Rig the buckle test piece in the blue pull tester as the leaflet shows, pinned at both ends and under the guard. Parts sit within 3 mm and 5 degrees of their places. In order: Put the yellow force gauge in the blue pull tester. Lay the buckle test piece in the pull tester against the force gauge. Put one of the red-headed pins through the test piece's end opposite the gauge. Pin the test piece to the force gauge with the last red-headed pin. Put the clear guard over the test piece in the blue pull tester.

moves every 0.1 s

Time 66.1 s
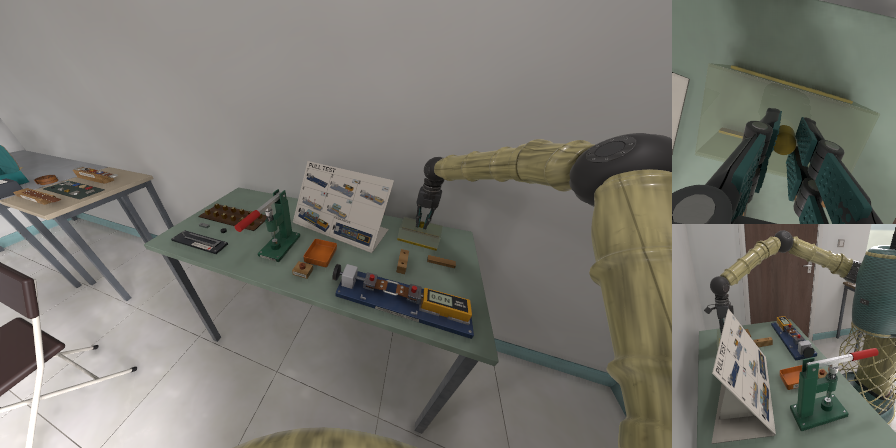C536 R592634444500600500590500457018e613535333

R500491499e503498498
R499480499e503493495
R498466498
R495457494
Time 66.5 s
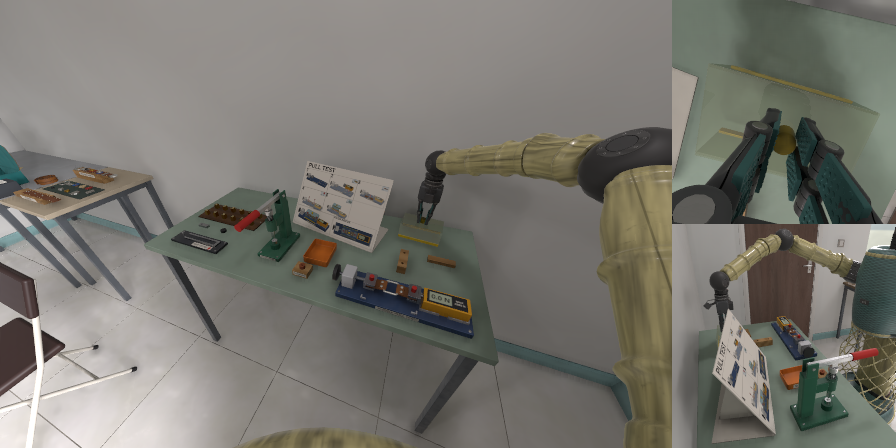C536 R591626444500600500590500457018e613532331

R489455484500499500500
R484460473499499501500e508469478
R479471463498499501500e512471475
R475482458498498501500e512472475
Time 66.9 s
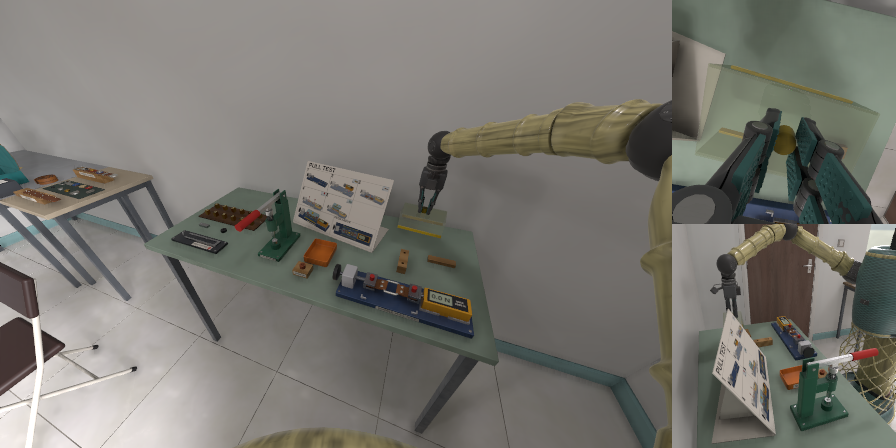C536 R585610433500600500591500458018e616518322

R472490455498498501500e510474475
R471493453498499502500e509476476
R471495453498499502500e508479477
R471496453498498502500e507481478
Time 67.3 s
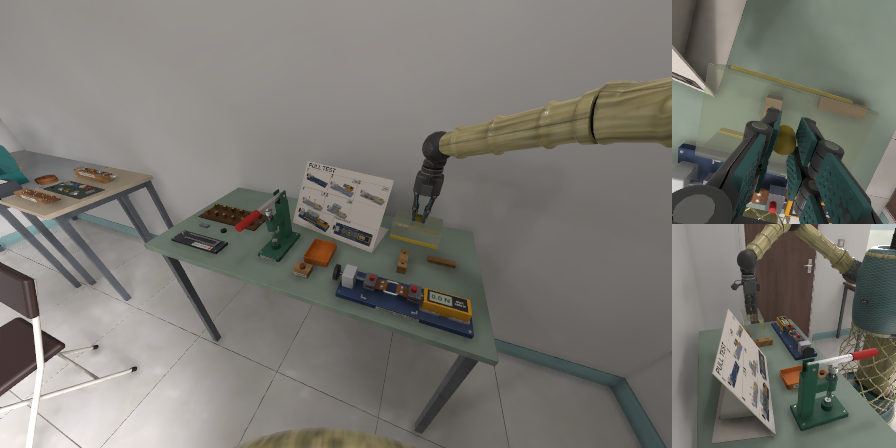C536 R573606413498600498592501460018e620507311

R471499453e505483480
R471500452498498501500e504483481
R471501452498498501500e503485483
R471502453498499502500e501487485
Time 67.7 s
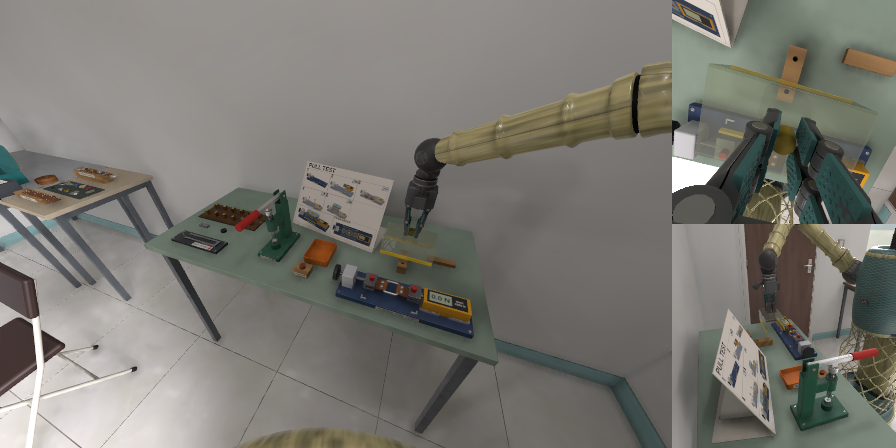C536 R562606394497600497593502462018e622499302

R471503454498499502500e500488486
R472505455498498501500e499489488
R477509462498498501500
R483515473
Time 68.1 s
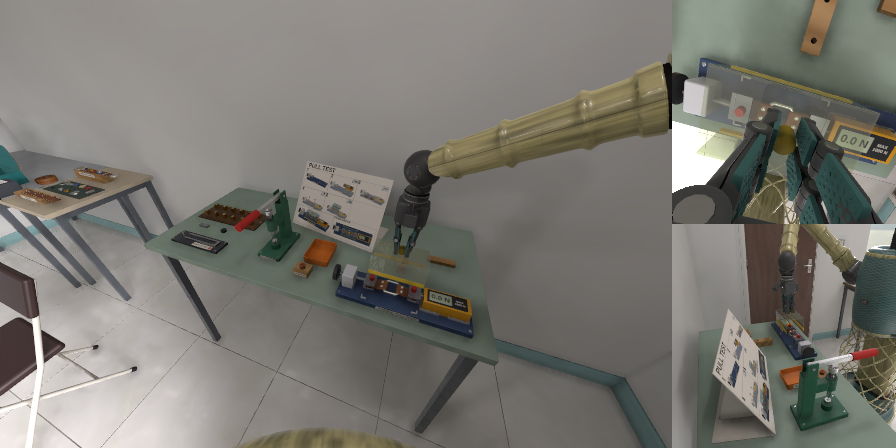C536 R549609373496600495593502465018e621493297

R491527485
R496534494499500501500e498511515
R498529499e500512515
R500519500e499508510
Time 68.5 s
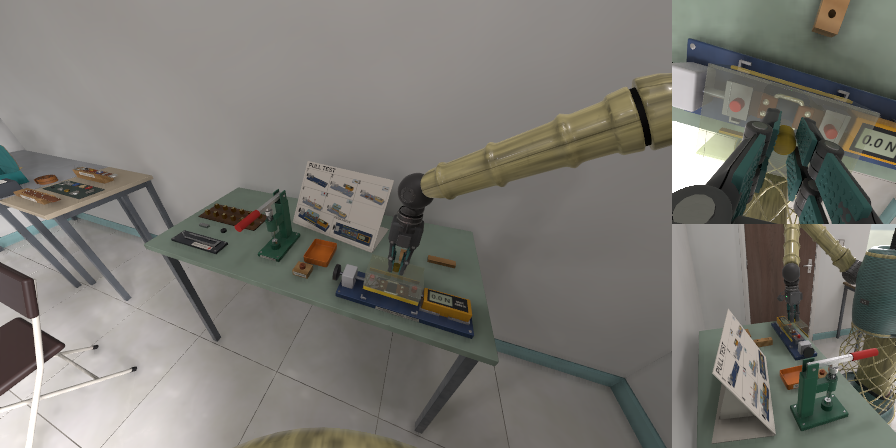C536 R546622369495600494594503465018e620497301

R500508499
hold
hold
hold
R500500500
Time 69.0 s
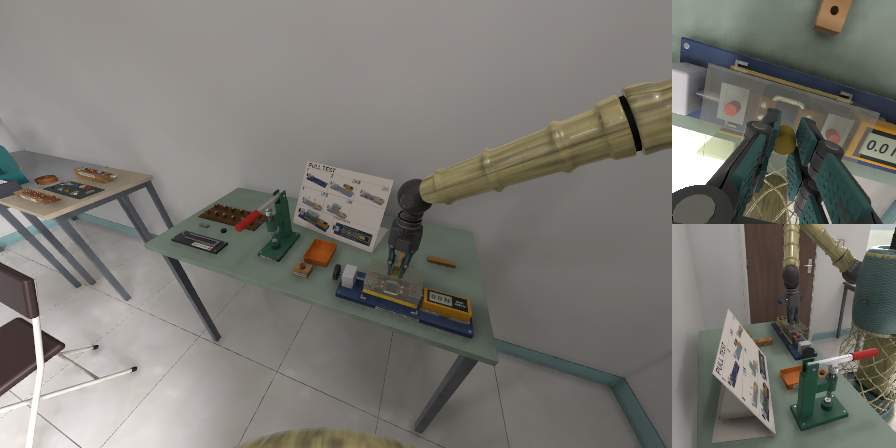C536 R547624369495600494594503465018e619497303

R500502500
R500504501499500500500
R500505501499500501500
R499505501
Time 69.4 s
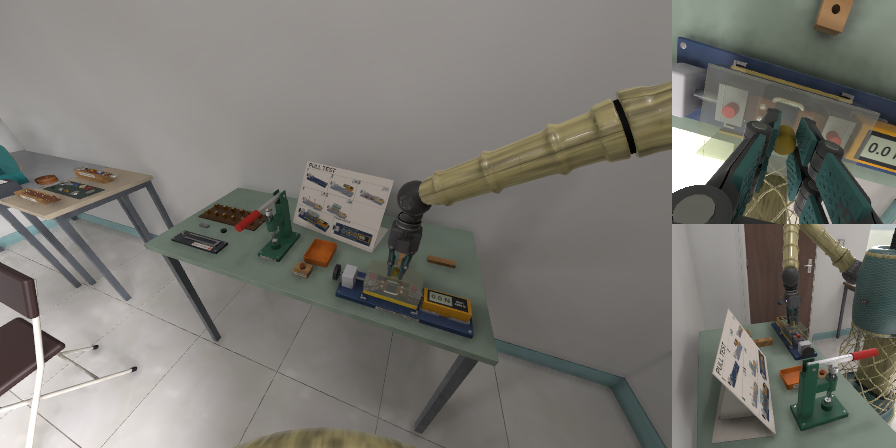C536 R547626369494600493594503465018e620499304

R501503500
R502501499
R501501499499500499500
R499502500499500498500
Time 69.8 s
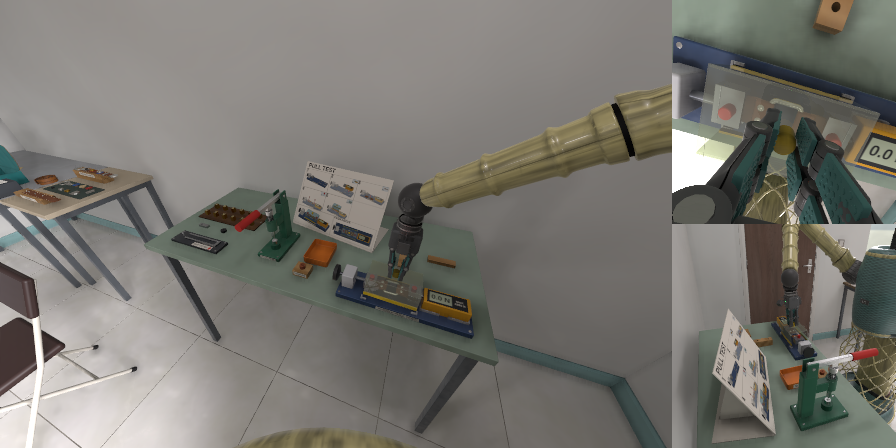C536 R547627369494600493593503465018e620499304

R498502502
R498500503
R498500500502500499500
R498501498504500499500
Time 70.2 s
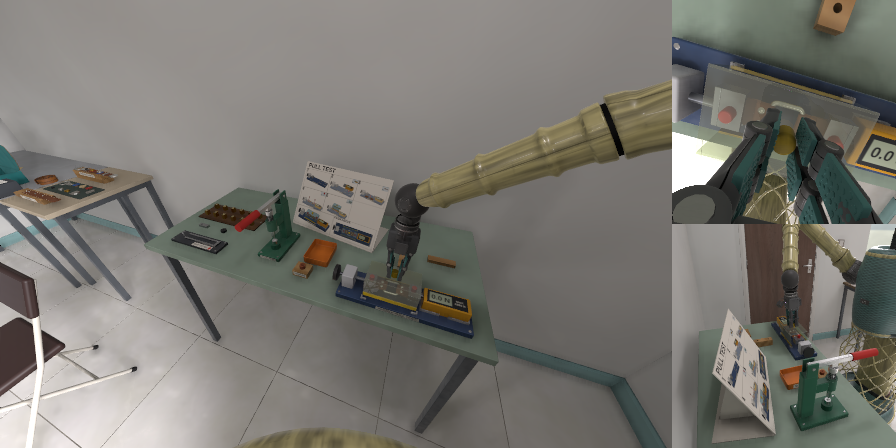C536 R546628370496600493594501465018e617498305

R499501497505500498500
R500500497
R501500498
R500502498501500499500
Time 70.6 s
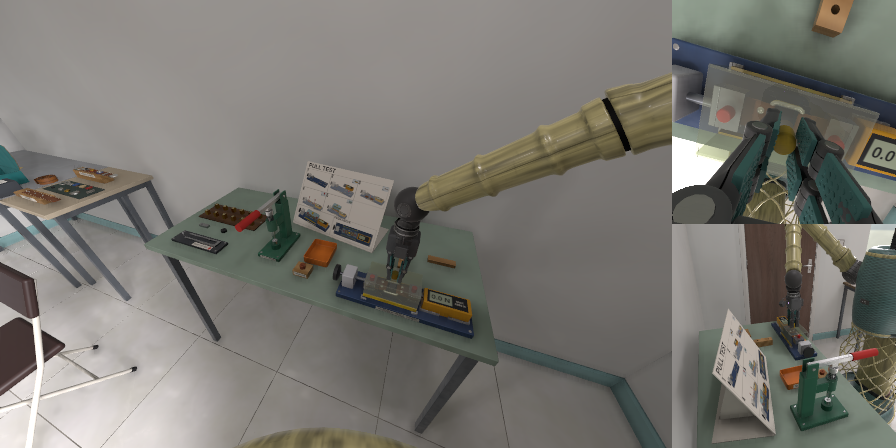C536 R547628369498600497594501465018e615496304

R498503498502500497500e492496501
R497503497502500497500e490496502
hold
hold
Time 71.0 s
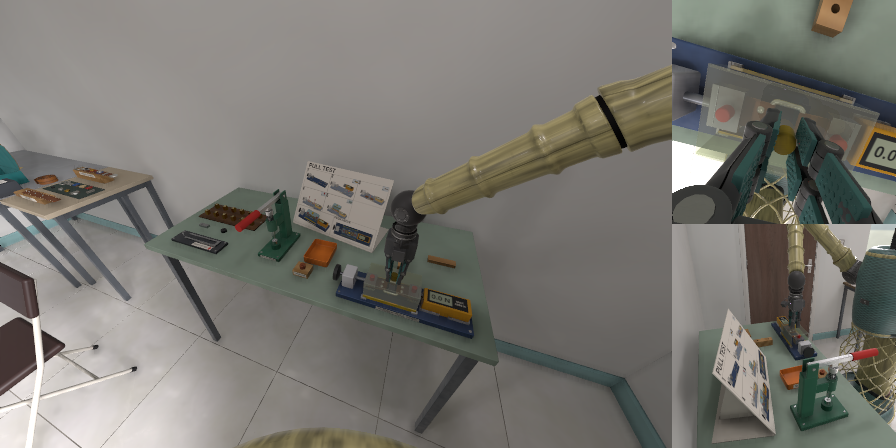C536 R546629368501600500594500465018e612494304

R500501500500500500530
hold
hold
hold
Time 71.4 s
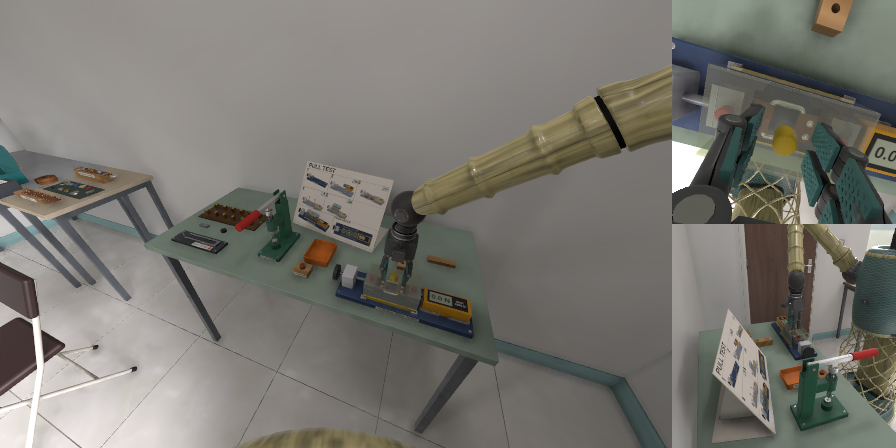C536 R546630368501600500594500465048e612494304

R500499500500500500522
R499495500
R499488500
R499478499
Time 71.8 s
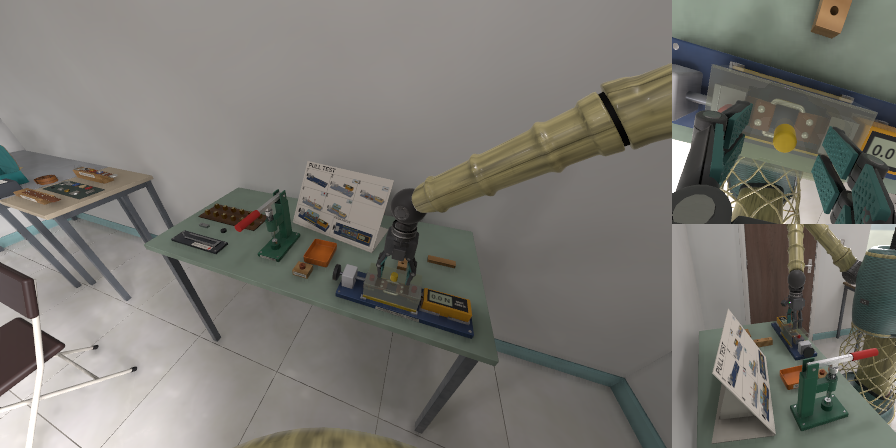C536 R546627368501600500594500465070e612493303

R499468498499500500540e507491484
R497462493500500499540e508488479
R495460486500500499531
R491463476
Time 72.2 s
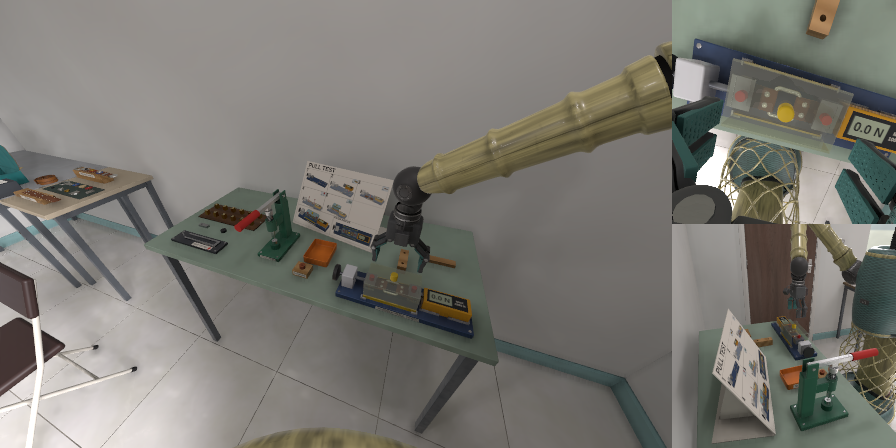C536 R544611364501600500594499465110e615487293

R487469468
R486475467e502485475
R488480470
R492486478
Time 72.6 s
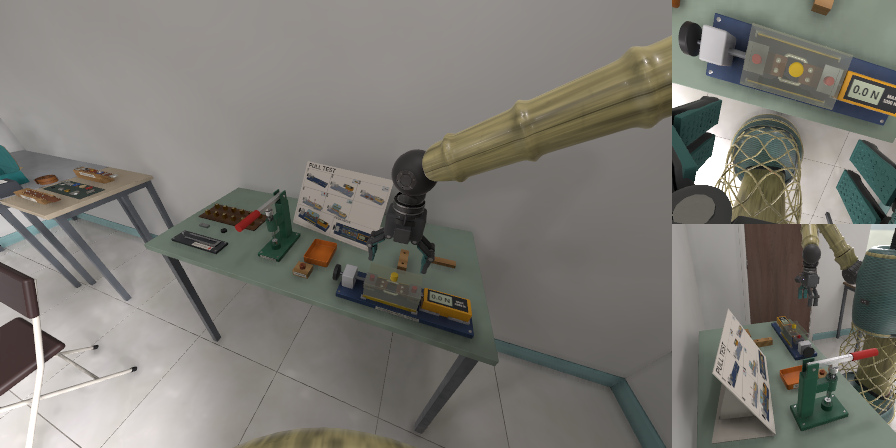C536 R540600352501600501594499465112e615479282

R494491485
R496496492
hold
hold
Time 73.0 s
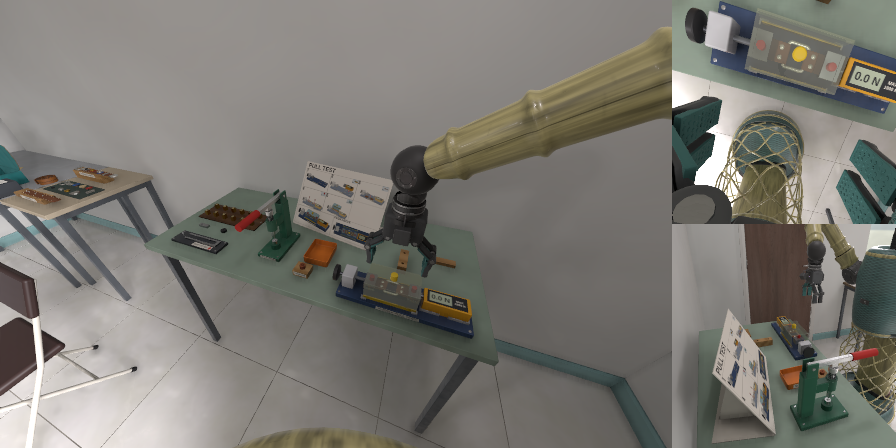C536 R538597347501600500594499465112e615477279

hold
hold
hold
hold
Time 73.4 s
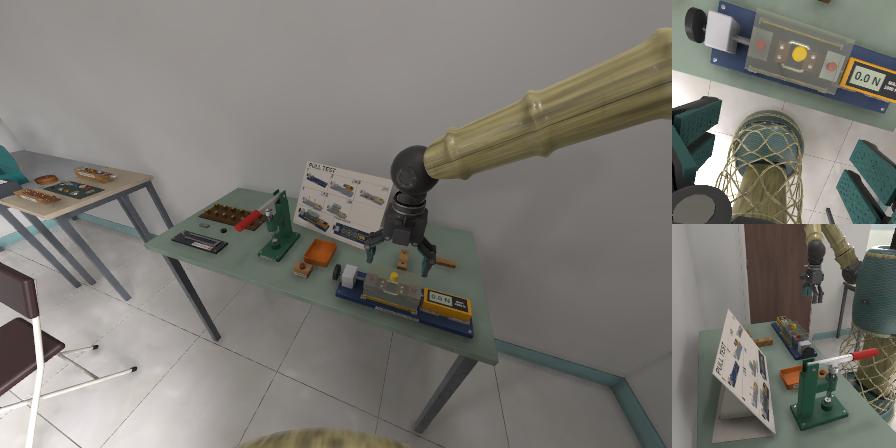C536 R538597347501600500594499465112e615477279

hold
hold
hold
hold
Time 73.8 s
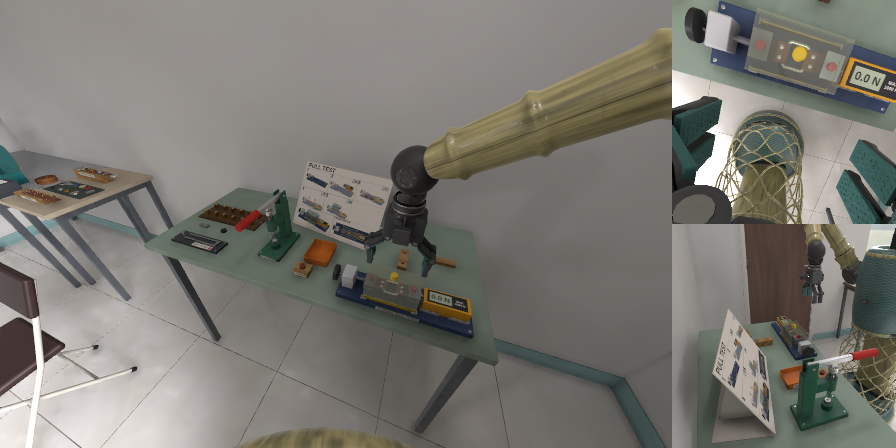C536 R538597347501600500594499465112e615477279

done
